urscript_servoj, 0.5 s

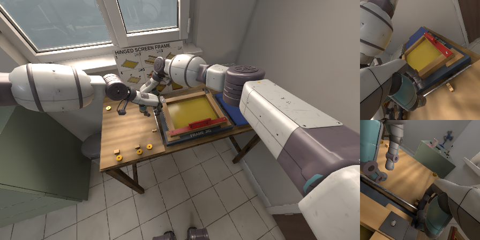R joints 95 11 -92 50 117 -60 -74, 814 97 7, 0 0 -100, -19 98 0, 0, tips 25 46 133, 29 67 135, 9 55 80. L joints 113 45 -116 107 87 -28 -20, 669 79 72, 15 3 -99, -22 98 0, 21, tips 21 -37 154, 34 -78 155, 10 -79 155. Torso joints 486. Base. Head -8 54. Camera 185 -10 641, 59 -8 -80, -13 -99 0
servoj([1.6550, 0.1851, -1.6048, 0.8724, 2.0365, -1.0514, -1.2972]) # right
rq_move(255) # right
set_thumb([0.025, 0.046, 0.133]) # right
set_index([0.029, 0.067, 0.135]) # right
set_middle([0.009, 0.055, 0.080]) # right
servoj([1.9671, 0.7938, -2.0170, 1.8633, 1.5144, -0.4892, -0.3559]) # left
rq_move(211) # left
set_thumb([0.021, -0.037, 0.154]) # left
set_index([0.034, -0.078, 0.155]) # left
set_middle([0.010, -0.079, 0.155]) # left
set_torso([0.486])
set_base([0.000, 0.000, 0.0000])
set_head([-0.1344, 0.9353])

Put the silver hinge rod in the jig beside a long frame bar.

servoj([1.6771, 0.2126, -1.5915, 0.9301, 2.0217, -1.0535, -1.2706]) # right
set_thumb([0.025, 0.053, 0.130]) # right
set_index([0.030, 0.059, 0.130]) # right
set_middle([0.009, 0.056, 0.079]) # right
rq_move(210) # left
set_thumb([0.021, -0.038, 0.154]) # left
set_index([0.033, -0.078, 0.155]) # left
set_base([0.000, 0.000, 0.0001])
set_head([-0.1334, 0.9352])
